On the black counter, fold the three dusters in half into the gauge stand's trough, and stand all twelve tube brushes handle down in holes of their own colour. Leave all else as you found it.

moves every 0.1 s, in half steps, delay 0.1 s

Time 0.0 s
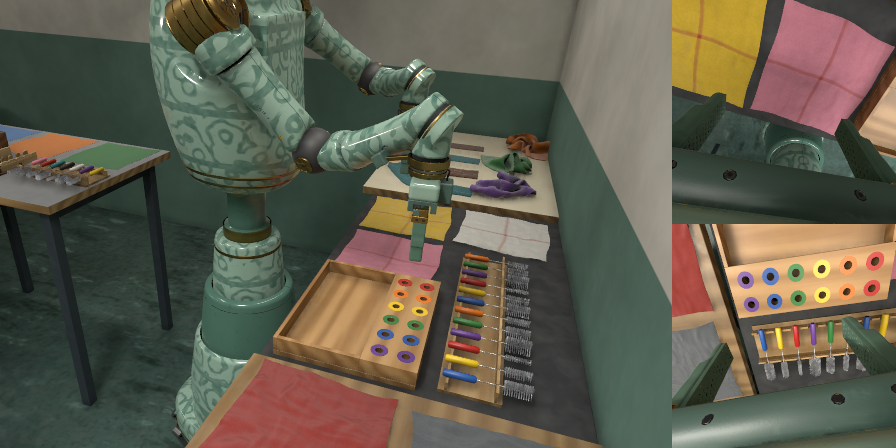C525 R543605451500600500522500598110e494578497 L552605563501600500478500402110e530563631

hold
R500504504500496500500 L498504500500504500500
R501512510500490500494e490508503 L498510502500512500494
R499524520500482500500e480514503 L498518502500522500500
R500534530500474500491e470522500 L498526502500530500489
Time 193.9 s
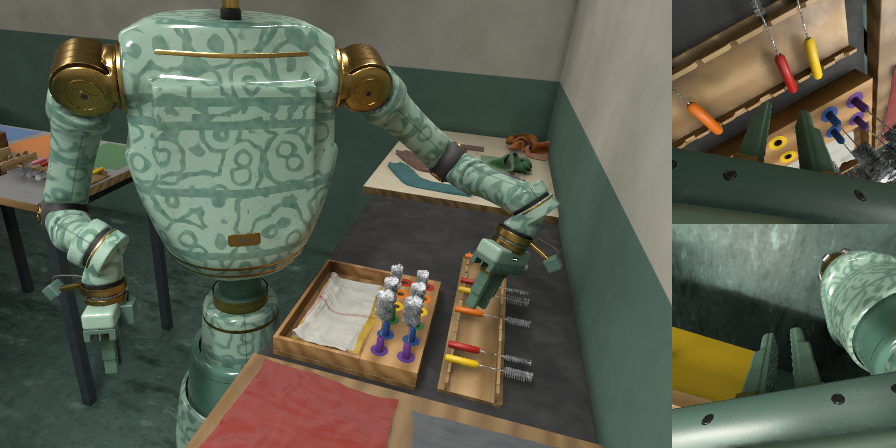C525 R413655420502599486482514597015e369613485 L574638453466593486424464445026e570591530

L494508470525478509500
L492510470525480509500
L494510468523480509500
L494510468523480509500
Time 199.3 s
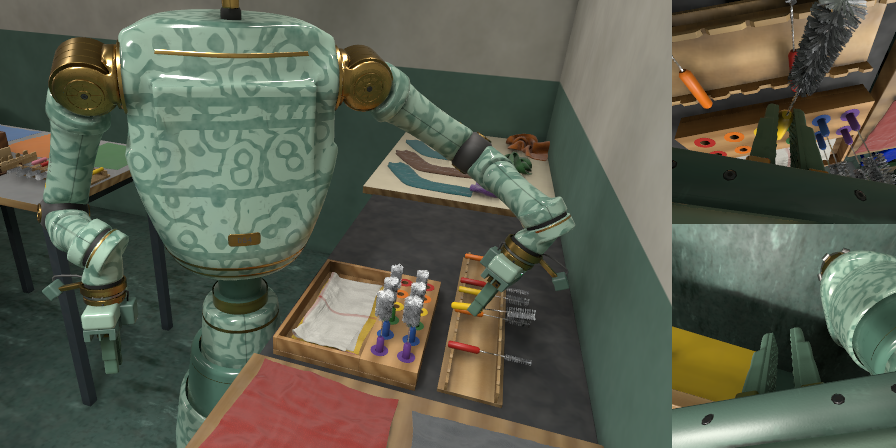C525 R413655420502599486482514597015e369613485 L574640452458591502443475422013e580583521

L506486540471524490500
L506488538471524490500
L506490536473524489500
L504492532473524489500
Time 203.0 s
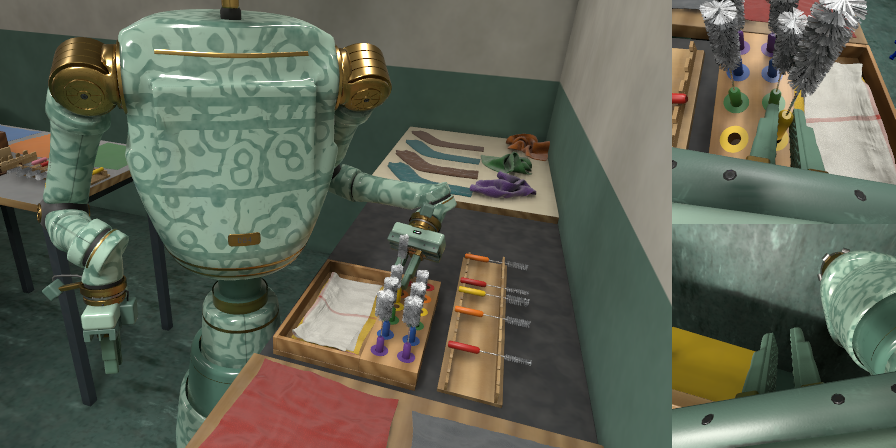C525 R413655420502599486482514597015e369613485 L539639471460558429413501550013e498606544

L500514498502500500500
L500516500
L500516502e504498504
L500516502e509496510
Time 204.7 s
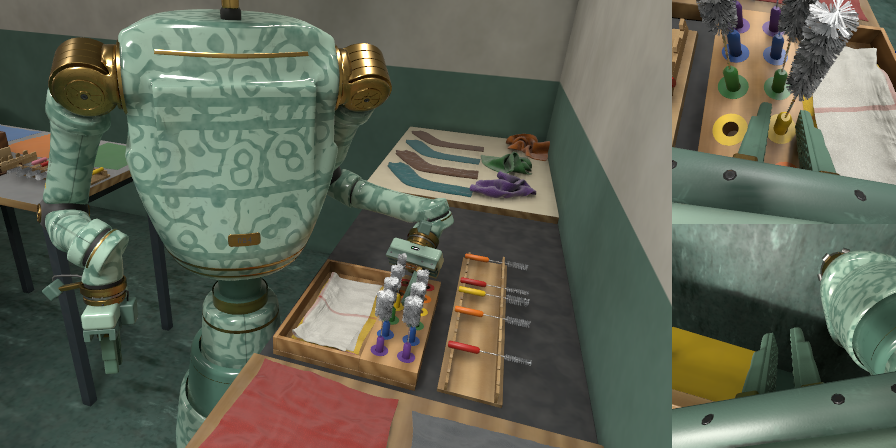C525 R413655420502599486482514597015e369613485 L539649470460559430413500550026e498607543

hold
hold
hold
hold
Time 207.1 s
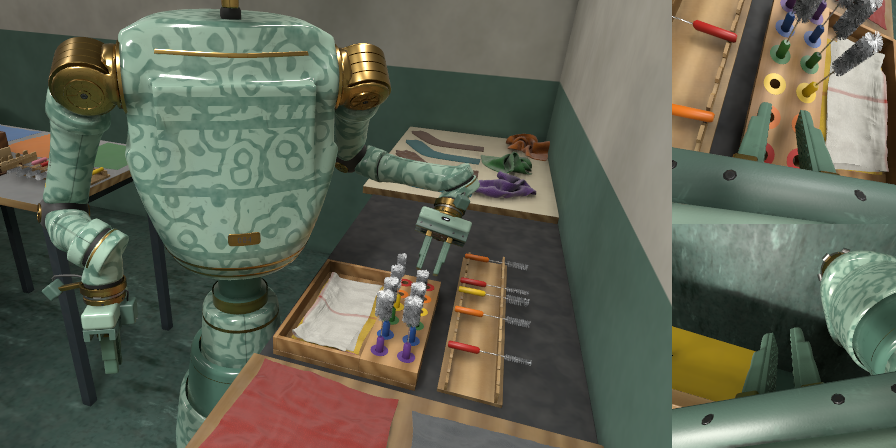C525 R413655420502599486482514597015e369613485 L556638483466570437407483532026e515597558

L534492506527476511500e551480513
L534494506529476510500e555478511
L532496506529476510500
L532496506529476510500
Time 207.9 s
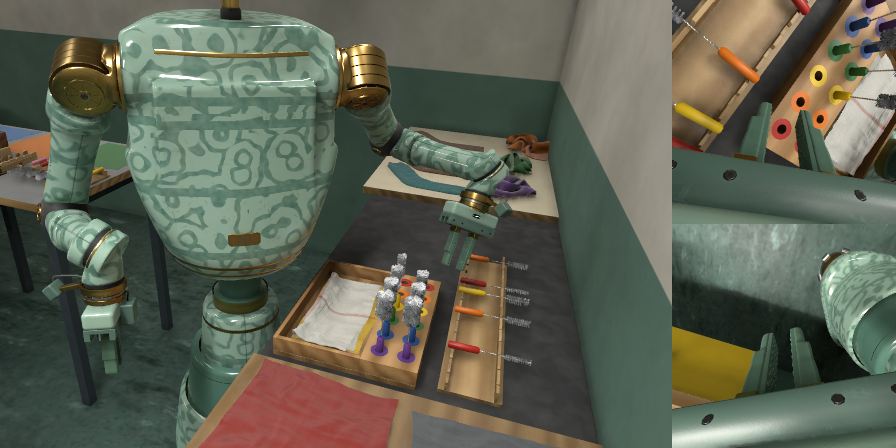C525 R413655420502599486482514597015e369613485 L571636486471587461408463485026e539587562

L522500507525480509500
L520500507523482509500e544478492
L521500509523482509500
L521502509523480509500
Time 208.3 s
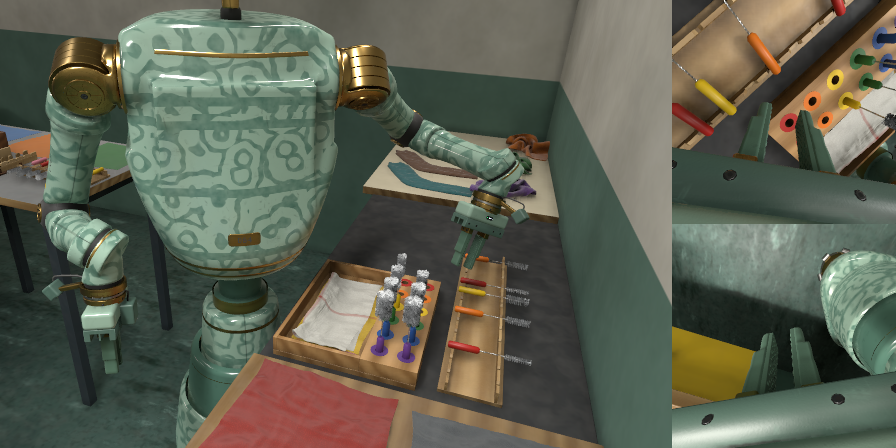C525 R413655420502599486482514597015e369613485 L575636488470591472414462467026e550581561

L519506509525480509500e537484484
L519506509525480509500e533496478
L521506509525480509500e535490478
L521508509525480509500
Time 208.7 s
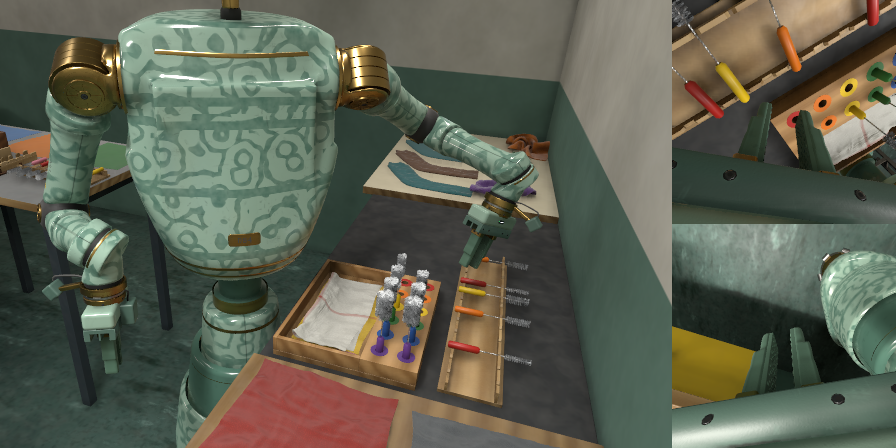C525 R413655420502599486482514597015e369613485 L579637490467593483423463448026e558577558

L521508509525480509500
L517510509525480509500
L517510509525480509500
L516512507525480509500
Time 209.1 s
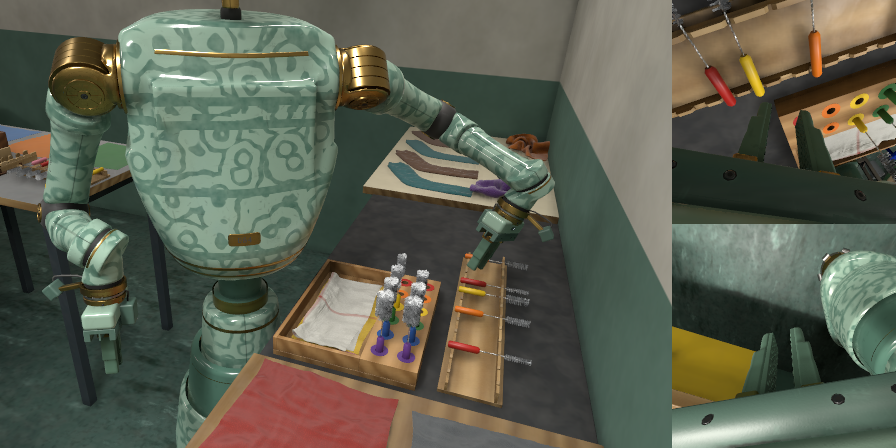C525 R413655420502599486482514597015e369613485 L584639492461592496436470429026e567572553

L514512507525480509500
L514512507522482507500
L512514507520482507500
L510514505520484507500
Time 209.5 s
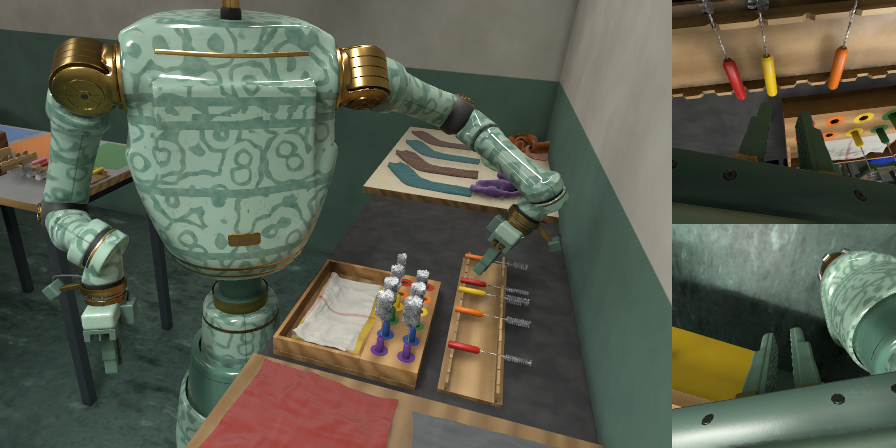C525 R413655420502599486482514597015e369613485 L587642493455589507449480416026e575567546

L508514504518484507500
L506516504516486505500
L504516504514488505500
L502516502514488505500
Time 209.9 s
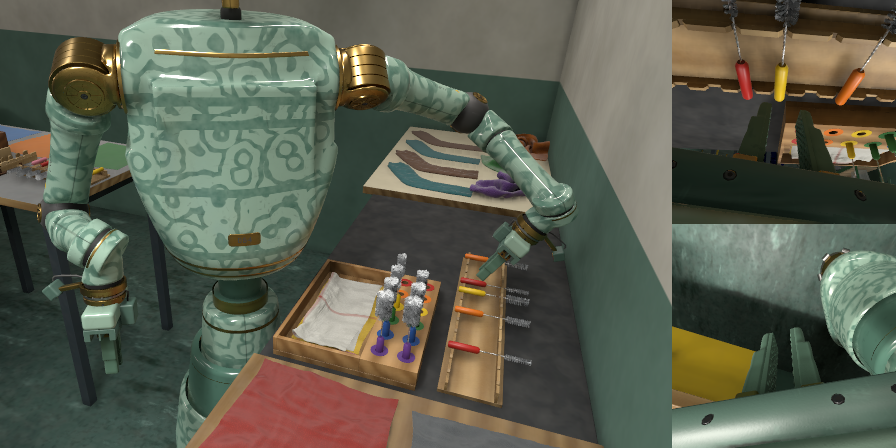C525 R413655420502599486482514597015e369613485 L589645494449585513460490409026e580565540

L500520502512490503500e511508475
L500524502510492503500
L500526502508494502500
L500526500504496500500
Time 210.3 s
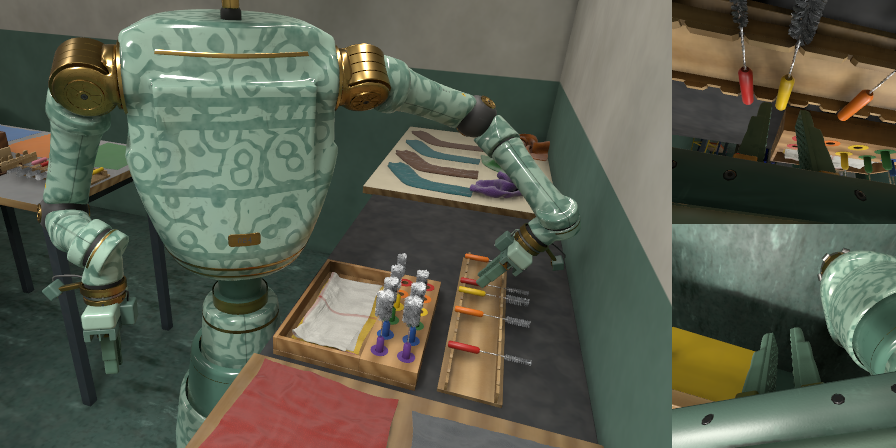C525 R413655420502599486482514597015e369613485 L589650495444581517467498406026e583566534

L500524500502498500500
L500524500
L500522502
L500520500
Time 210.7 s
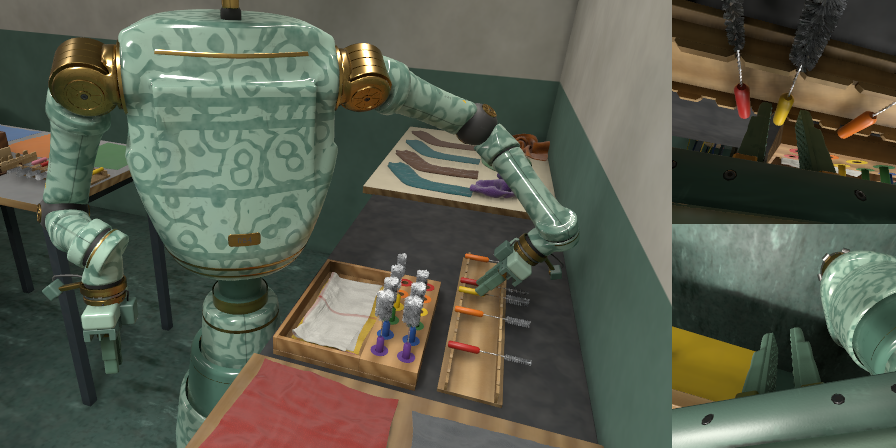C525 R413655420502599486482514597015e369613485 L589655495444581518469500405026e583570531

L500514500
L500510500
hold
hold
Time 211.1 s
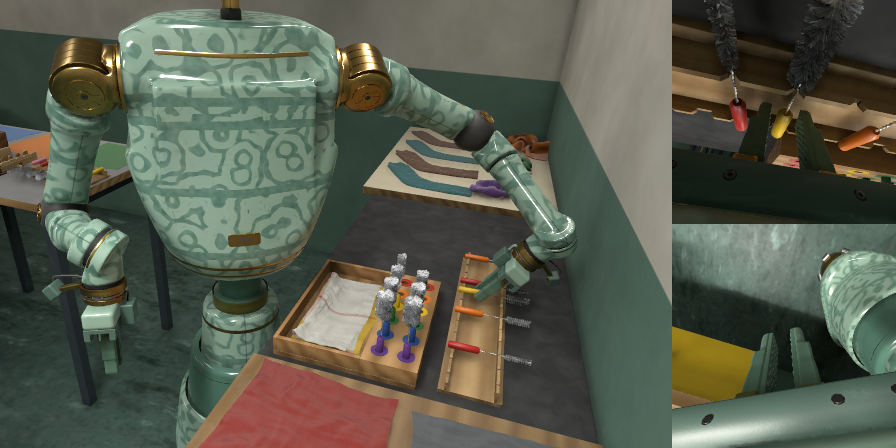C525 R413655420502599486482514597015e369613485 L590659495444581518469500405026e582573531

hold
L500500500500500500495
hold
L498500500500500500495
hold
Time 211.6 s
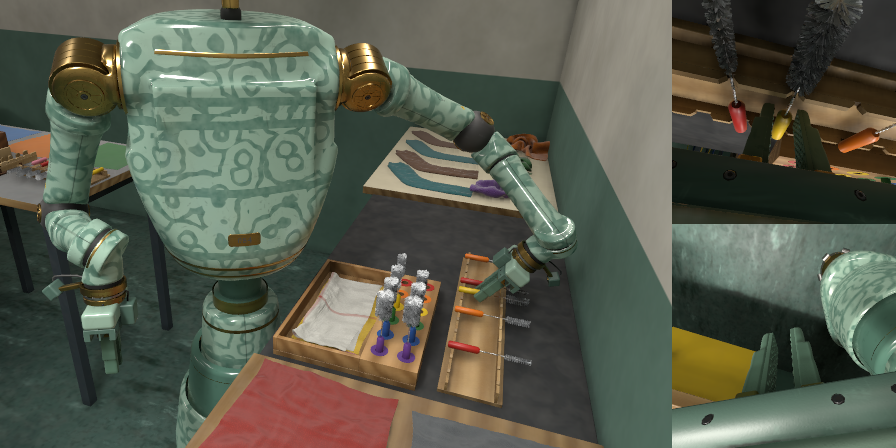C525 R413655420502599486482514597015e369613485 L590659495444581518469500405021e582573530

L500498500500500500495
hold
L500498500500500500496
hold
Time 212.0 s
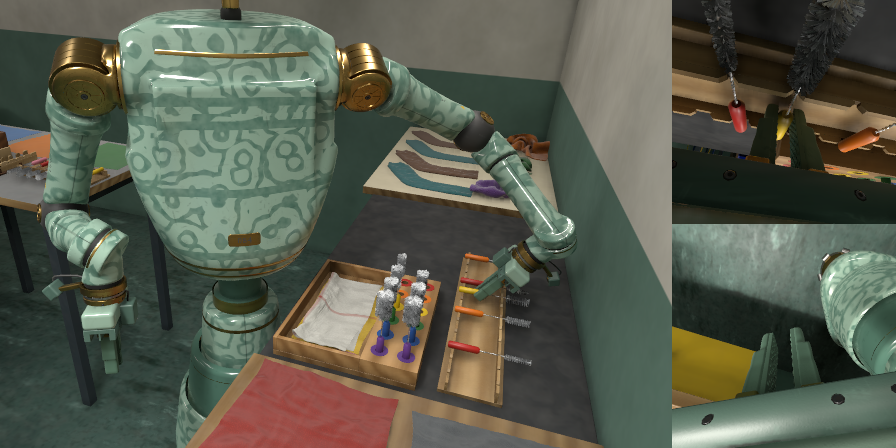C525 R413655420502599486482514597015e369613485 L589659495444581518469500405013e582573530

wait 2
L500492500
L500484500
L500474500
L500468500
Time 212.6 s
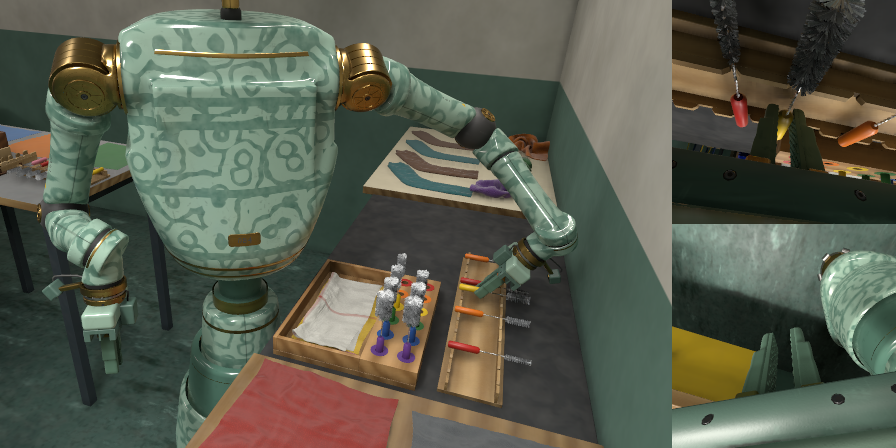C525 R413655420502599486482514597015e369613485 L589657495444581518469500405013e582571531

L500468500
L498472500
L498474498498502500500
L498476498494504498500
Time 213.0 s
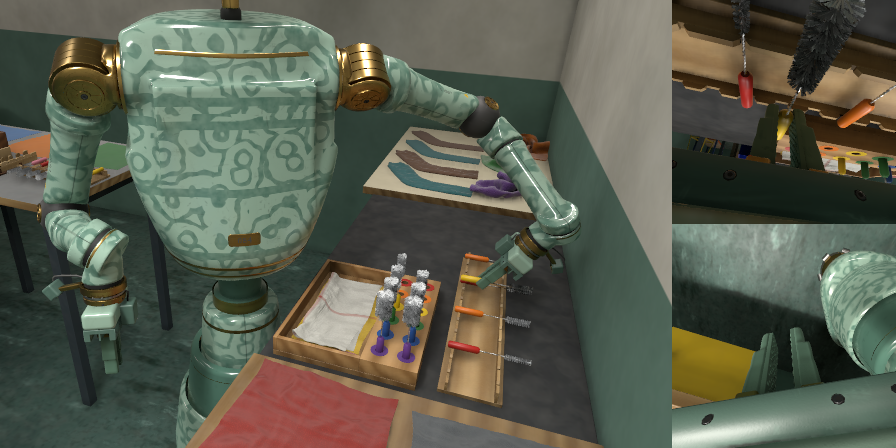C525 R413655420502599486482514597015e369613485 L589650495444581518469500405013e584565533

L496480496492506498500
L494482494490510497500
L492480492486512495500
L492480492484514495500
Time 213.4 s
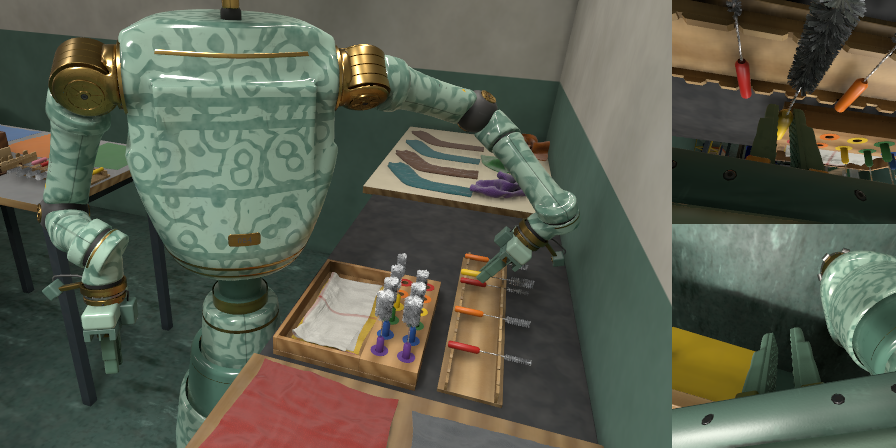C525 R413655420502599486482514597015e369613485 L589646494447584515463494407013e583563536

L492482492482516495500e474516535
L489482491480518493500e466530538
L489484489475518491500e464532536
L489484489475520491500e466524534
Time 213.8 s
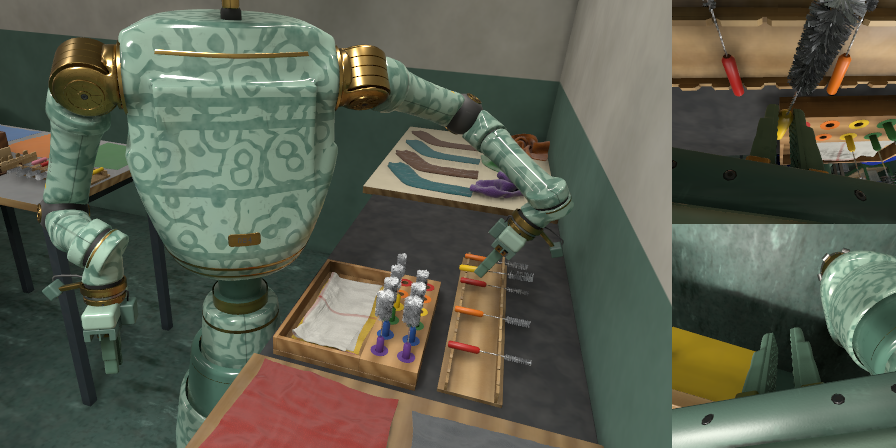C525 R413655420502599486482514597015e369613485 L587642492453588509452483414013e578566543

L487484487475522489500
L485486485473522489500
L485486485472522492500
L485486485472524492500
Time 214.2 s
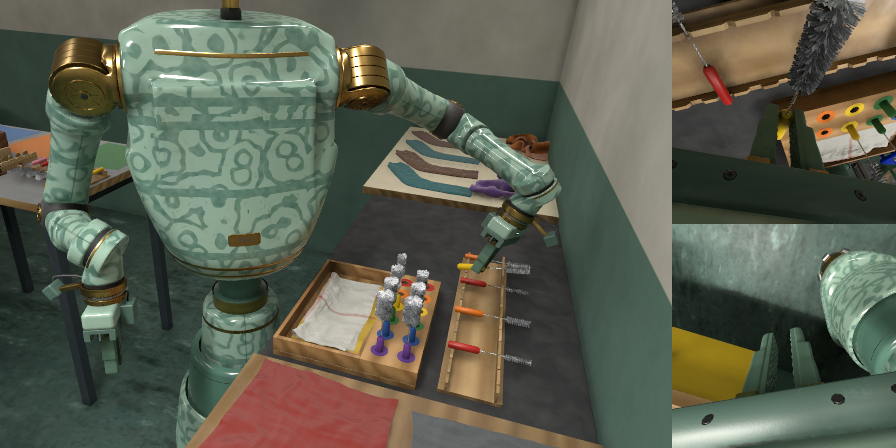C525 R413655420502599486482514597015e369613485 L584639489461592498437472427013e570571550

L485488485471524490500
L483490483471524490500
L481490483471524490500
L483490483471522490500
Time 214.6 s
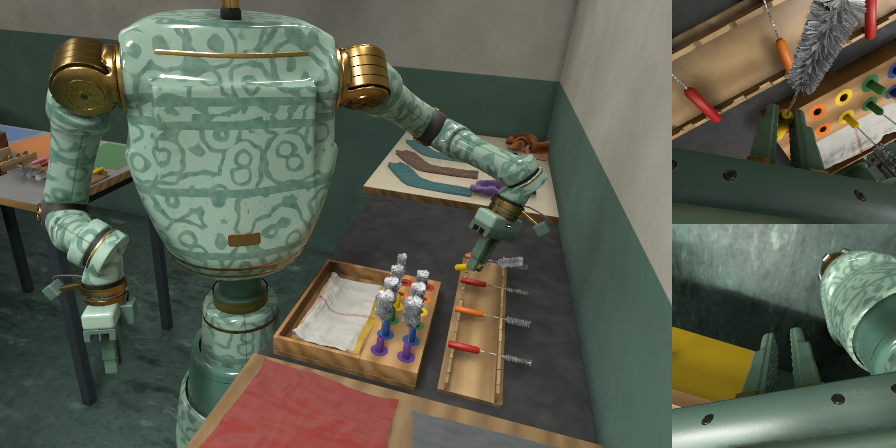C525 R413655420502599486482514597015e369613485 L581636486466593486425465444013e562577555

L483492485474522491500e452540509
L483494485474522491500e454540504
L481496485475520491500
L481498487475520491500
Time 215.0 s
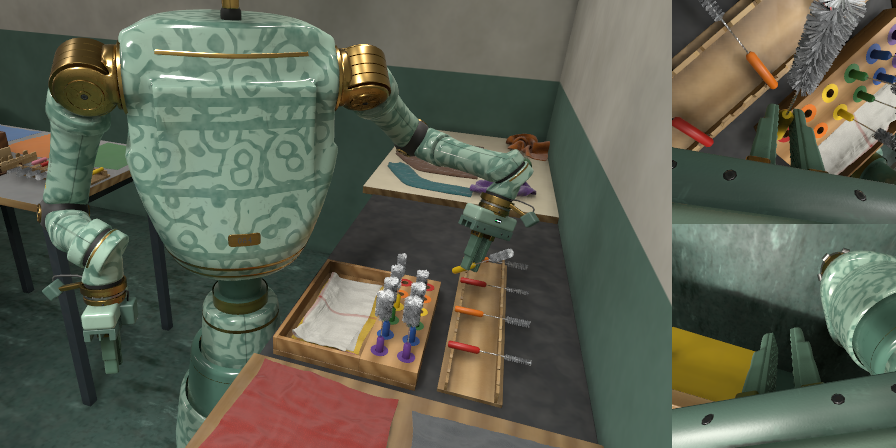C525 R413655420502599486482514597015e369613485 L577635482470591471413462468013e552585556

L481498487475520491500
L481498487477518491500
L479498487477518491500
L475498487475520491500
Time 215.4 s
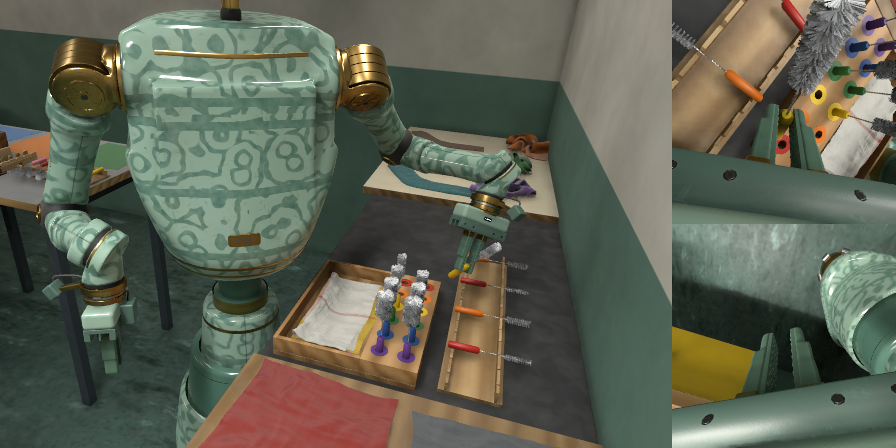C525 R413655420502599486482514597015e369613484 L573634479472587460408464487013e543591557

L473498487474522491500
L473498487473522489500
L473498487473520489500
L471498488475520491500
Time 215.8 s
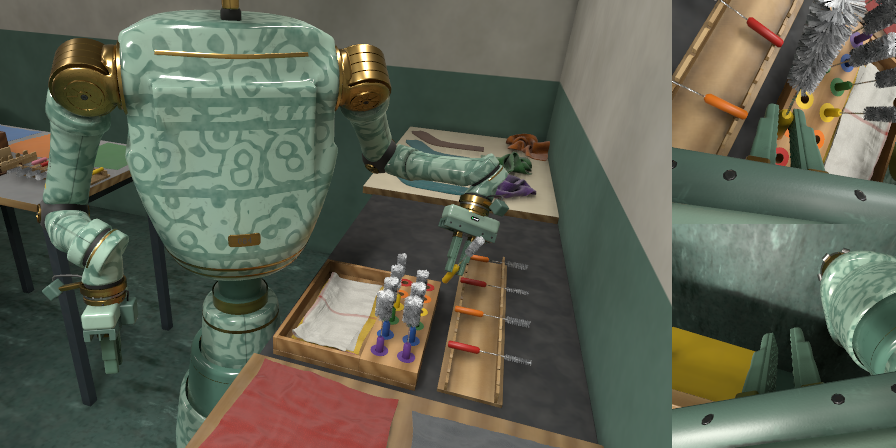C525 R413655420502599486482514597015e369613484 L568634477471581449405470506013e533597556

L471498488475522491500
L471498488475522491500
L471498488477520491500
L473498487478518493500
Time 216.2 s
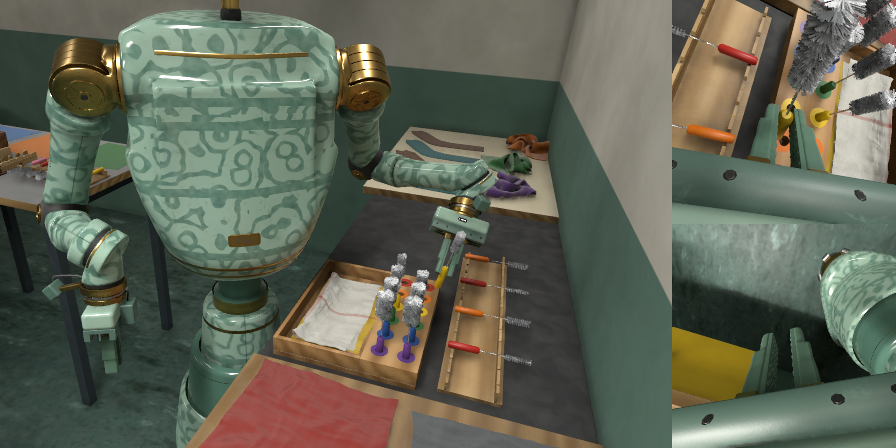C525 R413655420502599486482514597015e369613484 L562634473468572439406481528013e525601553

L473500487480516493500
L475500489482514493500
L477500489484514495500
L481500489486512495500
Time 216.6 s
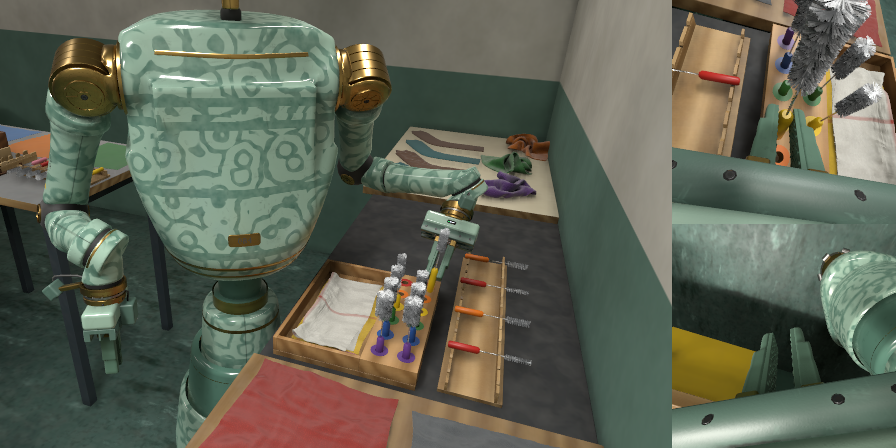C525 R413655420502599486482514597015e369613484 L557634471464565433409490539013e518604551

L483504489488510497500
L485508489492508496500
L487516491494506496500
L489524491494506498500e481514477
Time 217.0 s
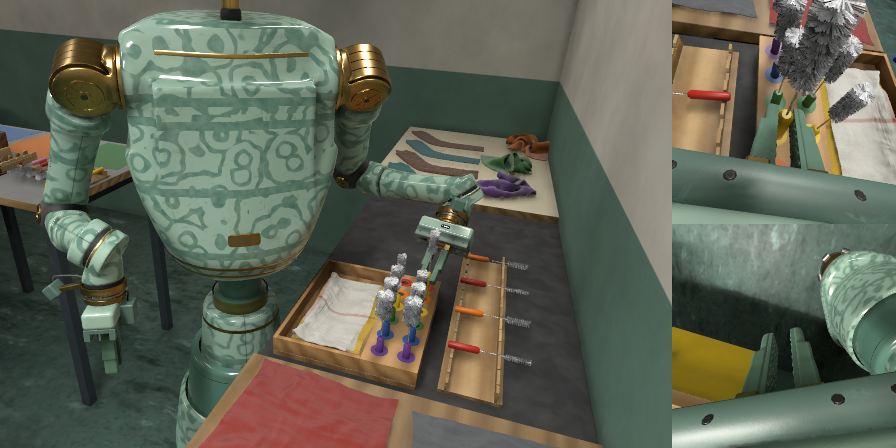C525 R413655420502599486482514597015e369613484 L553635468461560430412498548013e515606549

L492522492496504498500
L494516494498502498500
hold
L500502500
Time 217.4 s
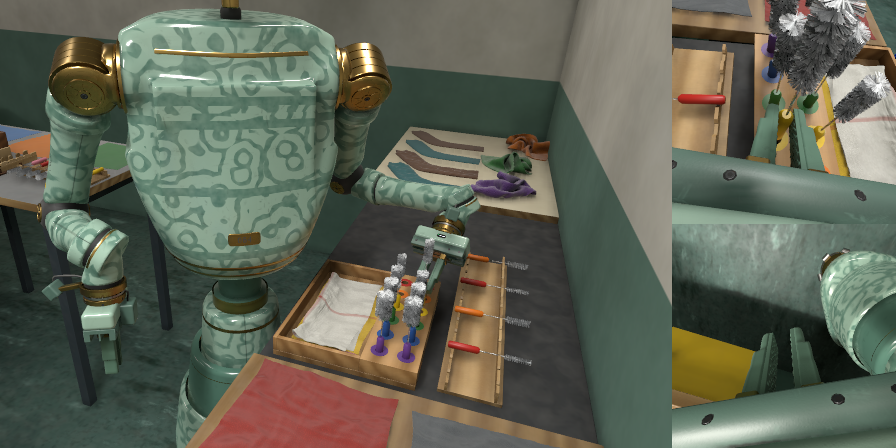C525 R413655420502599486482514597015e369613485 L551639467460559430413501550013e512608545

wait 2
L500502500
L500506502
L500510502
L500512502498500500500
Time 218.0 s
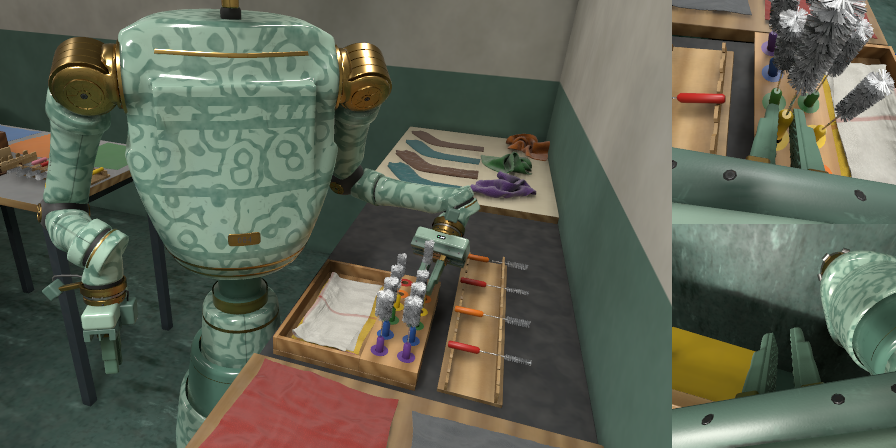C525 R413655420502599486482514597015e369613485 L551640467460559430413501550013e512608544

L500514500
L500516500
L500518500
L500518500
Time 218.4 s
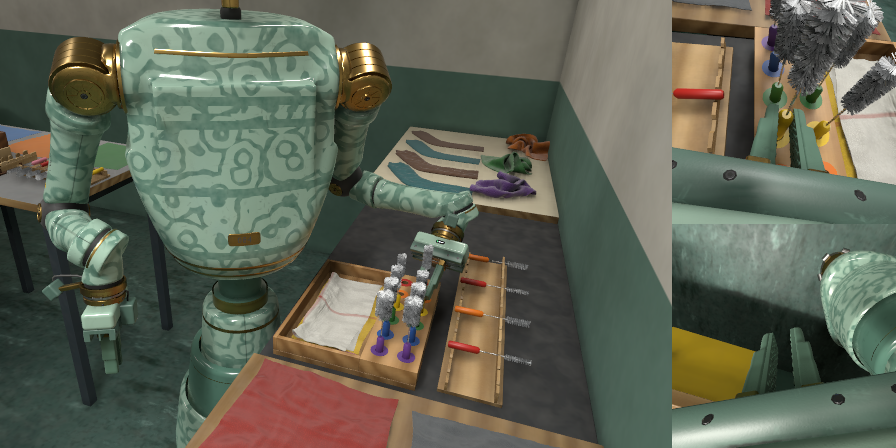C525 R413655420502599486482514597015e369613485 L551643467460558429413501550013e511609543

L500518500
L500520502
L500516500
L500512500
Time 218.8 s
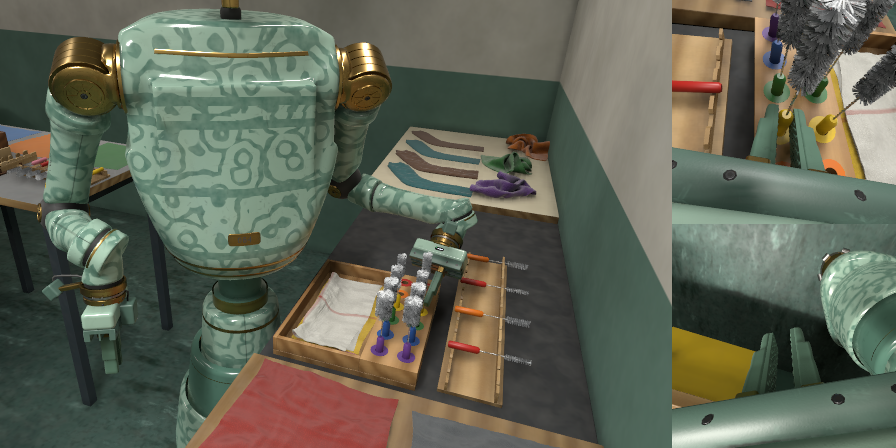C525 R413655420502599486482514597015e369613485 L551647467460558429413501550013e510610541

hold
hold
hold
L500500500500500500513
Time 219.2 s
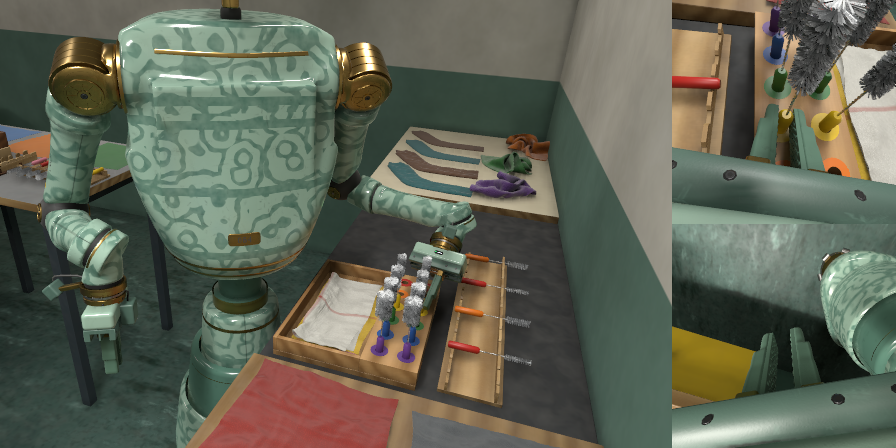C525 R413655420502599486482514597015e369613485 L551649467460558429413501550013e510610541

hold
hold
hold
hold
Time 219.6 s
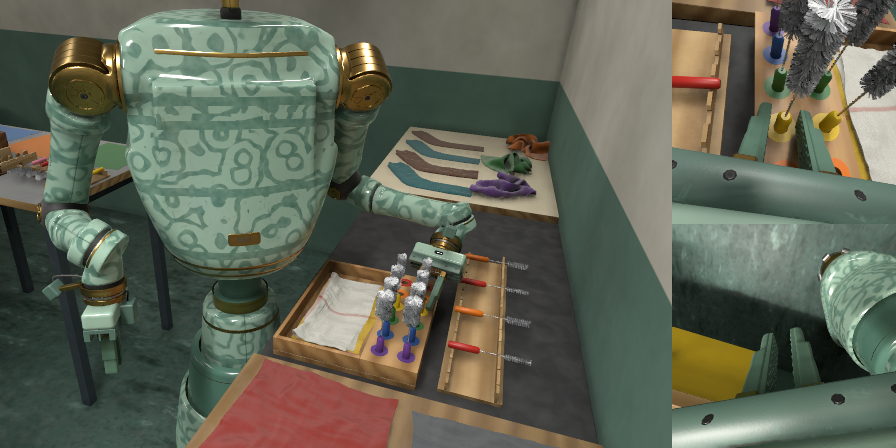C525 R413655420502599486482514597015e369613485 L551649467460558429413501550026e510610541

hold
hold
hold
hold
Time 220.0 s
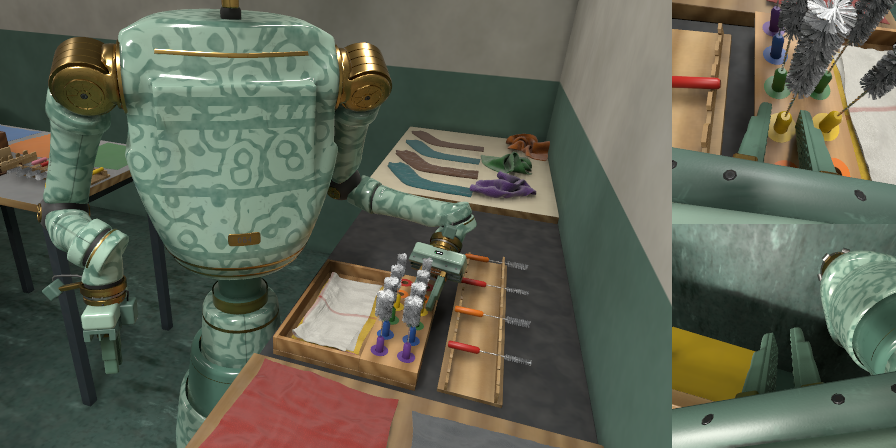C525 R413655420502599486482514597015e369613485 L551649467460558429413501550026e510610541

hold
L504494508
L507488516e505496510
L511482523e509492516
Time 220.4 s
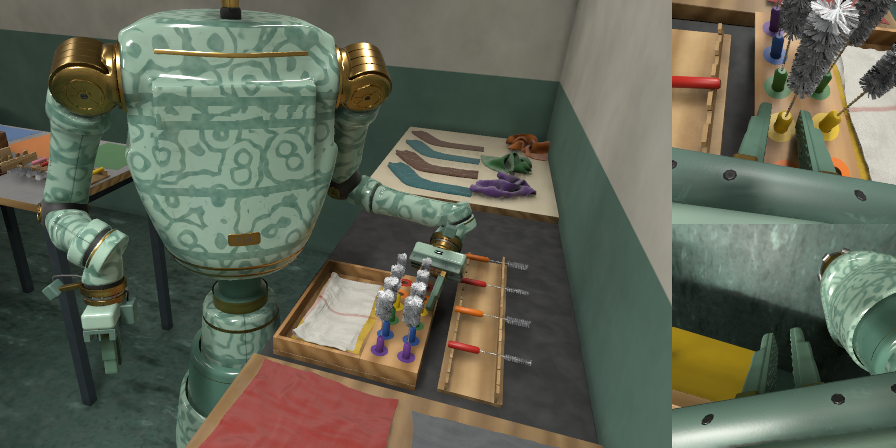C525 R413655420502599486482514597015e369613485 L552648467460558429413501550026e510610541

L514478529e513486523
L515476527e515484525
L515478523e515488519
L515484515
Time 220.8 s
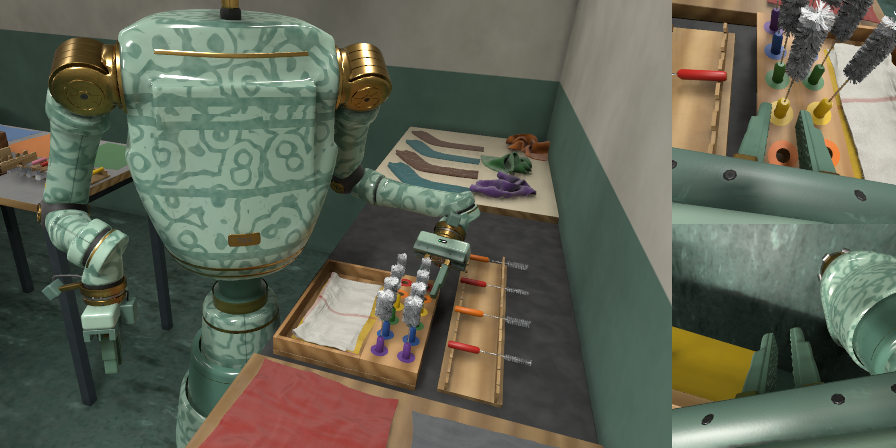C525 R413655420502599486482514597015e369613485 L554644473460558429413501550026e512607546

L512486507502498502500
L514488503506496504500
L516488501508494504500
L518488501510492503500
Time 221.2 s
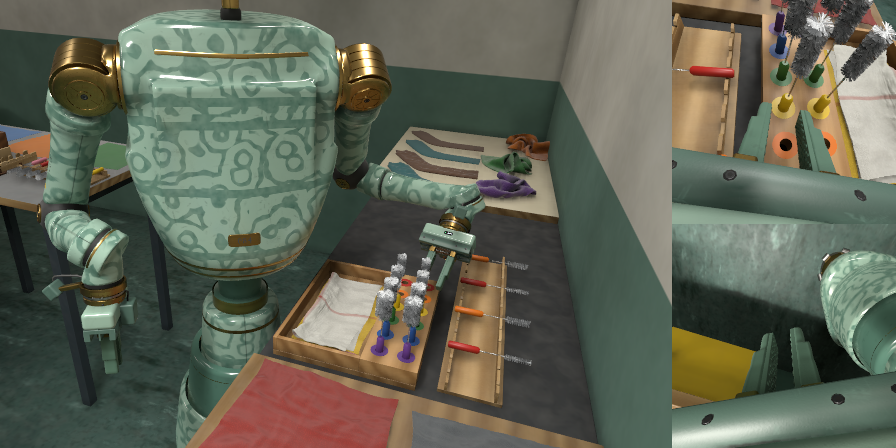C525 R413655420502599486482514597015e369613485 L557641475460559430413499549026e516606549

L520490501514488505500
L520490501516486505500
L522492501518484507500
L522492501523482509500
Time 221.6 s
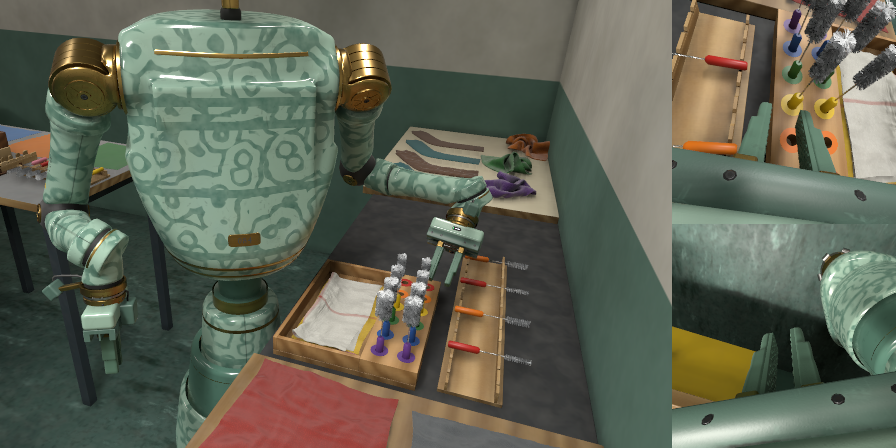C525 R413655420502599486482514597015e369613485 L562639476463564433409491541026e520604551

L522492501525480509500e528488508
L522492501525478509500
L522494501526478509500
L522496501529478510500
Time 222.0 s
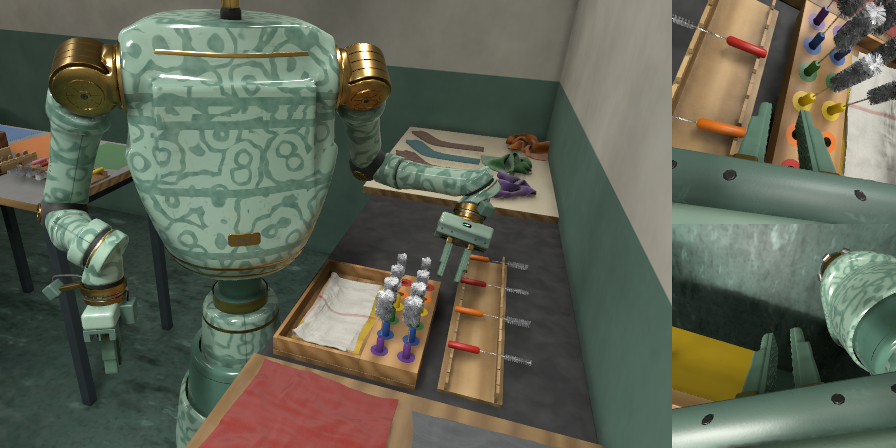C525 R413655420502599486482514597015e369613485 L566637476468573440405479525026e527601553

L524496501529476510500
L522494501529476510500
L520496503529476510500
L520496501527476511500e550476499
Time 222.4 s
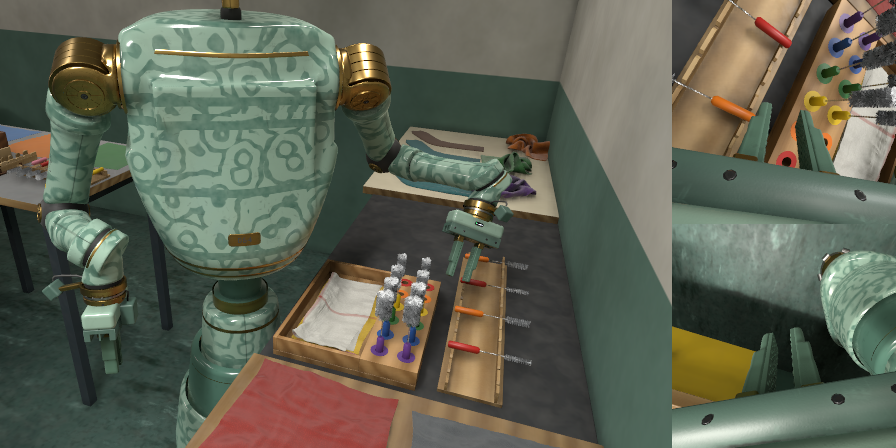C525 R413655420502599486482514597015e369613485 L571637476471581450405469505026e537595555

L518496501527476511500e550476495
L516498501527478511500e552472495
L514500501526480509500e552470493
L512500501525480509500
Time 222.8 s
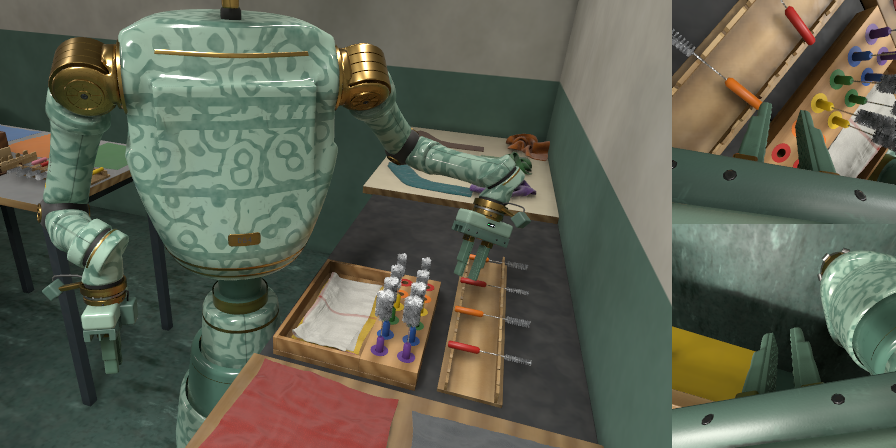C525 R413655420502599486482514597015e369613485 L575636476471589464410462479026e548590555

L512498501523480509500
L512500501523482509500
L510504499523482509500
L510504499525480509500
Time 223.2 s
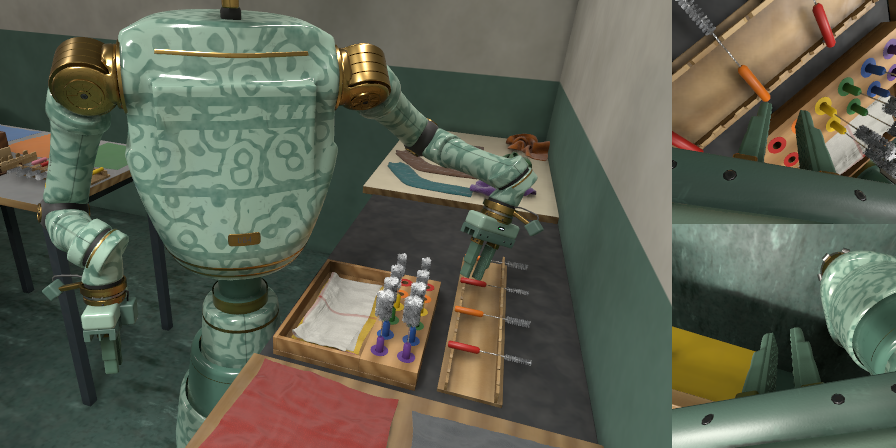C525 R413655420502599486482514597015e369613485 L578636477469592476417462460026e559583553

L510504499525480509500
L510506497525480509500
L508508498525478509500
L508508498525478509500e538478468
